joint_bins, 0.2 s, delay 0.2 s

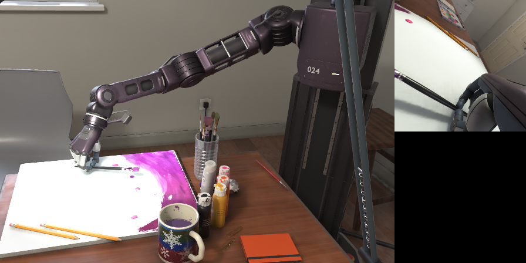R joints 50 43 -22 33 67 -54 -38, 587 -473 20, 0 1 -100, 100 8 0, 0, tips 14 29 89, 17 42 91, 5 37 53, -9 35 48, -18 35 43. Torso joints 600. Camera 1224 195 572, -79 -43 -43, -49 87 4

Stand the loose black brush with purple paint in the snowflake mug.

129 131 126 139 127 117 138 0 128 128 128 128 128 128 128 128 128 128 128 128 128 128 128 128
